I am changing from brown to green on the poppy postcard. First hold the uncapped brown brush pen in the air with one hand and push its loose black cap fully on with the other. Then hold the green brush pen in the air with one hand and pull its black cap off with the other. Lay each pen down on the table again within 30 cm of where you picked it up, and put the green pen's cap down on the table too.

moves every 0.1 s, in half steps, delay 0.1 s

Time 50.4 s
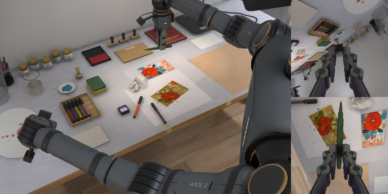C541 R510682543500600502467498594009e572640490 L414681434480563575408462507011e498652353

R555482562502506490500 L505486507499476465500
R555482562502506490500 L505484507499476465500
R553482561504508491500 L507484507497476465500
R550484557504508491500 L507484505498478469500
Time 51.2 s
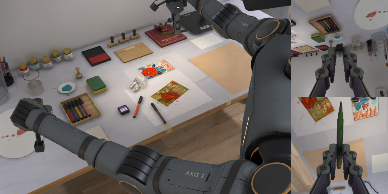C541 R526678563509600502474500597009e561631492 L414677437486571569402498482011e493642356

hold
R503496494
hold
hold
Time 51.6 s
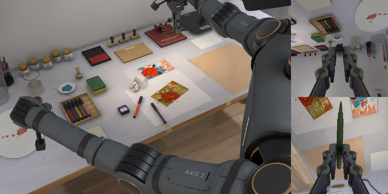C541 R527677564510599503474500597009e560630492 L414677437486572568402500481011e493641356

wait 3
R503498493
hold
hold
R505496495
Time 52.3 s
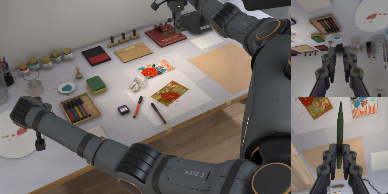C541 R527677564510599503474500597009e561631492 L414677437486572568402500481011e493641356

hold
hold
hold
R503500494 L503500496
R503506494e490506498 L503508496e498504500
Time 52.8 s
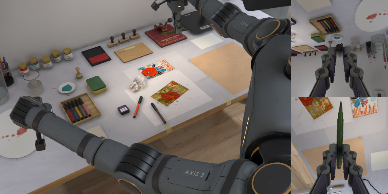C541 R527677564510599503474500597009e561631492 L414677437486572568402500481011e493641356

R503518494e490518498 L503518496e498518500
R501532494e490532498 L503532496e498532500
R501544494e492544498 L503544496e498540500
R503556494e492550498 L502556498e498546500
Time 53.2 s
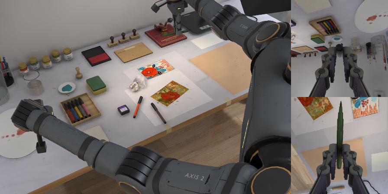C541 R527680564510599503474500597009e561634492 L414680437486572568402500481011e493645356

R503562494e492556498 L503562496e498550500
R503562494500500500500e492556498 L503560496e498552500
R503558494e492556498 L505558497e498552500
R503554494e492554498 L505556497e498550500
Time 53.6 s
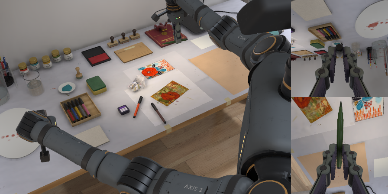C541 R527691564510599503474500597009e561643491 L414691437486572568402500481011e493654356

R503552494e494554499 L505554497e498548500
R503548494e494552499 L503548496e496548499
R503552494e494554499 L503552496e496548499
R503552494e494554499 L503552496e496548499
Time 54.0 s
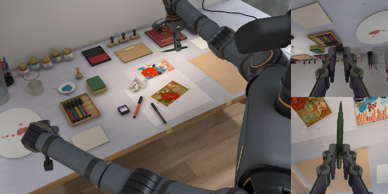C541 R527701564511599503474500597009e561653491 L414701437486572568402500481011e493664356

R503550494e494552499 L503550496e498548500
R503548494e494552499 L503548496e498548500
R503550494e494552499 L503550496e498548500
R503550494e492552498 L503550496e498548500
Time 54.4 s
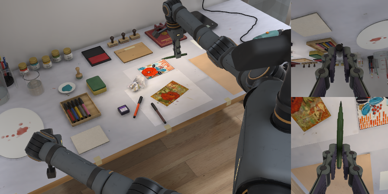C541 R527710564511599503474500597009e561662491 L414710437486572568402500481011e493673356

R503552496e492552498 L502554498e498548500
R501552496e492554498 L502554498e498550500
R501552496e494554499 L503554496e498552500
R503550494e494554499 L503550496e498552500
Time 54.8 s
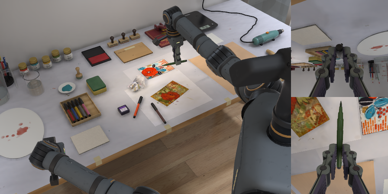C541 R527719564510599503474500597009e561672491 L414720437486572568402500481011e492682356

R503544494e496552499 L503542496e498550502
R503532494e494542499 L503532496e498540502
R503520494e494526499 L502518498e498524502
hold
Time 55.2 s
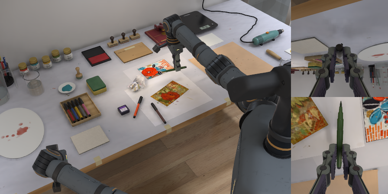C541 R527728564510599503474500597009e561681492 L414728437486572568402500481011e492692356

hold
hold
R503506496 L505506497502500500500
R501514496 L503514496
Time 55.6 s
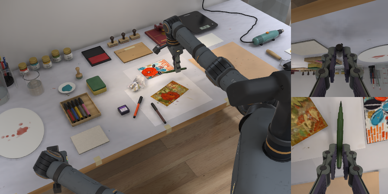C541 R527729564510599503474500597009e561682492 L414729437486572568402500481011e492693357

R501526496 L503526496
R501532496 L503534496
R501532496 L505534497
R501526496 L505528497502500500500
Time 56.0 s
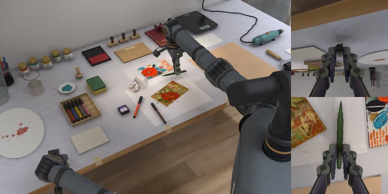C541 R527734564511599502474500597009e560683491 L414734437486571569402500481011e493694356

R503516496 L503516496
R503508496 L503508496
L503502496
hold
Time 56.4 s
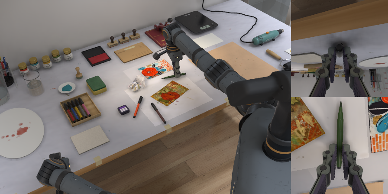C541 R527737564511599503474500597009e560684491 L414737437486571569402500481011e493695356

hold
hold
R503498494500500500514 L503498496500500500511
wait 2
R503496496
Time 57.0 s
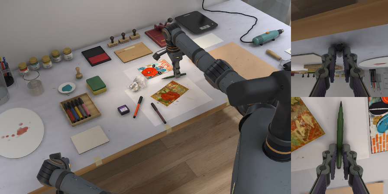C541 R527737564511599503474500597013e560684491 L414737437486571569402500481013e493695356

hold
hold
L502496498
R503490494 L503490496
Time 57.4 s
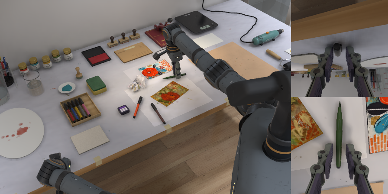C541 R527737564511599502474500597023e560684491 L414737437486571569402500481022e493695356

R501482494 L503482496
R501462496 L503464496
R499444496502500500513 L502444498500500500513
R497422493 L504422499
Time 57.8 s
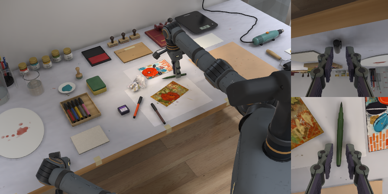C541 R527735564511599503474500597023e560684491 L414735437486571569402500481022e493695356

R495410493500500498537 L504408499500500500538
R493402493500500500500 L505402497
R491406492500500500534 L503406496500500500535
R495424493 L503422496
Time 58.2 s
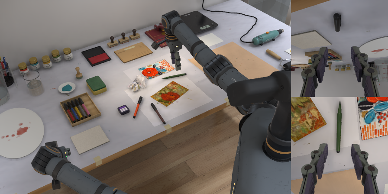C541 R525721564511599503474500597049e558679492 L415721437486571569402500481048e492693357

R497444493 L502442498
R501468494 L502468498
hold
hold
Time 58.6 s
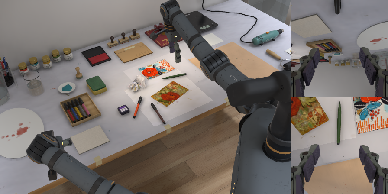C541 R524710564511599503474500597070e555675492 L415710437486571569402500481070e491689358

hold
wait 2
R501498496
hold
hold
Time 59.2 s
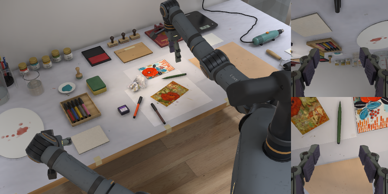C541 R524710564511599503474500597070e555674492 L414710437486571569402500481070e491689358

R503498496
hold
hold
hold
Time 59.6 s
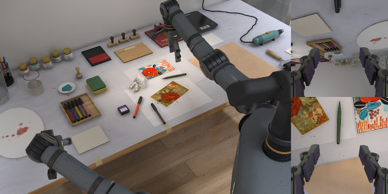C541 R524710564511599503474500597070e555674492 L414710437486571569402500481070e491689358

hold
hold
hold
hold
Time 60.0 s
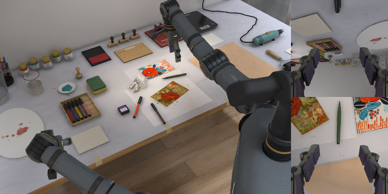C541 R524710564511599503474500597070e555674492 L414710437486571569402500481070e491689358

done
